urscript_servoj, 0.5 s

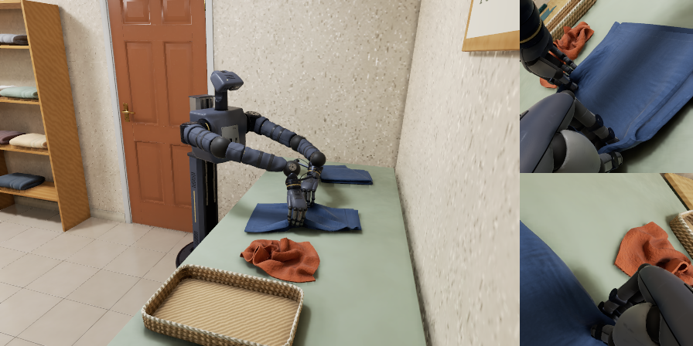R joints 92 19 -109 54 68 -68 81, 737 -215 32, -4 3 -100, 79 -61 -5, 2, tips 15 34 125, 22 51 126, 2 50 126, -13 47 122, -27 49 110. L joints 75 9 -73 53 96 -59 -42, 646 -53 33, 1 -7 -100, -23 97 -7, 3, tips 16 -32 125, 21 -50 126, 4 -50 125, -13 -47 121, -28 -49 110. Torso joints 600. Base. Camera 1458 -1304 691, -62 72 -33, 75 66 2
servoj([1.6029, 0.3363, -1.9073, 0.9409, 1.1869, -1.1796, 1.4213]) # right
rq_move(250) # right
set_thumb([0.015, 0.034, 0.125]) # right
set_index([0.022, 0.051, 0.126]) # right
set_middle([0.002, 0.050, 0.126]) # right
set_ring([-0.013, 0.047, 0.122]) # right
set_little([-0.027, 0.049, 0.110]) # right
servoj([1.3025, 0.1526, -1.2793, 0.9224, 1.6673, -1.0371, -0.7377]) # left
rq_move(247) # left
set_thumb([0.016, -0.032, 0.125]) # left
set_index([0.021, -0.050, 0.126]) # left
set_middle([0.004, -0.050, 0.125]) # left
set_ring([-0.013, -0.047, 0.121]) # left
set_little([-0.028, -0.049, 0.110]) # left
set_torso([0.600])
set_base([0.000, 0.000, 0.0000])

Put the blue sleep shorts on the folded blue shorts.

servoj([1.6051, 0.3410, -1.9029, 0.9481, 1.1827, -1.1825, 1.4222]) # right
rq_move(255) # right
set_thumb([0.020, 0.070, 0.109]) # right
set_index([0.018, 0.031, 0.117]) # right
set_middle([0.005, 0.039, 0.120]) # right
servoj([1.3023, 0.1553, -1.2755, 0.9299, 1.6630, -1.0387, -0.7316]) # left
rq_move(255) # left
set_thumb([0.019, -0.067, 0.109]) # left
set_index([0.019, -0.031, 0.116]) # left
set_middle([0.005, -0.040, 0.120]) # left
set_torso([0.647])
set_base([0.000, 0.000, 0.0002])
